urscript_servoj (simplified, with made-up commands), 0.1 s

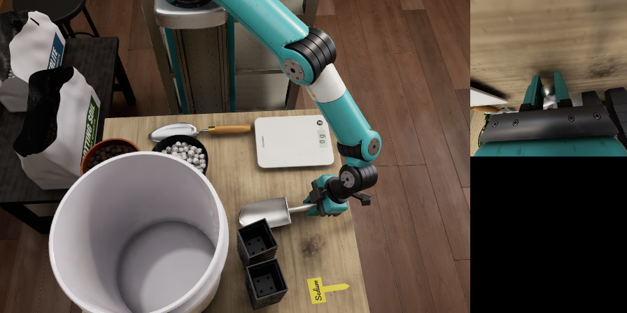R joints -45 97 43 32 51 105, 662 192 27, 5 -42 -91, 99 12 0, 22. Torso joints 857. Camera 1023 -28 1048, -46 2 -89, 5 100 -1
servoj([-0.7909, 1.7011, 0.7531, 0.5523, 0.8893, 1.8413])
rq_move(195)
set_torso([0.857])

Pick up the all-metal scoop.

servoj([-0.7779, 1.5500, 0.9571, 0.5004, 0.8367, 1.9135])
rq_move(253)
